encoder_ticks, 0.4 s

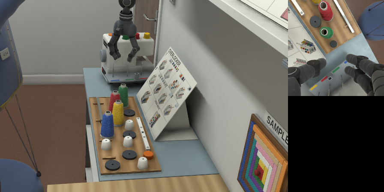R joints 143 12 -128 106 -52 44 24, 688 17 226, -1 0 -100, -92 40 1, 42, tips 0 -33 177, 15 32 178, -15 31 178. Torso joints 470. Base. Camera 786 -1751 905, 1 90 -45, 100 3 8
3677,2182,587,3254,1457,2547,2327,42,0,-33,177,15,32,178,-15,31,178,470,0,0,2048

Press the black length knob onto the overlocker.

3630,2197,587,3281,1459,2479,2131,43,0,-34,176,15,32,178,-15,31,178,471,0,0,2048
